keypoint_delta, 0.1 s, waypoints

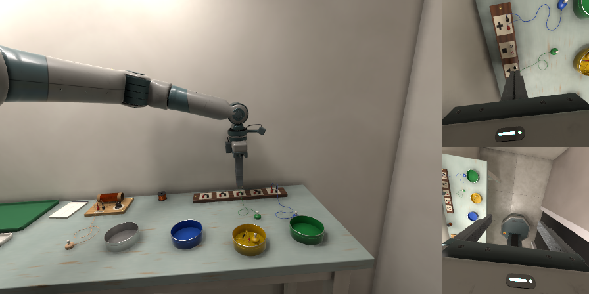R 90 -100 129, 0 100 0, 4 0 -100, 128. L 51 337 708, 0 100 0, 4 0 -100, 3. Camera 405, -2 27 96, 100 6 0

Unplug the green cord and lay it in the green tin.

R500501501 L501495500498500504499501495
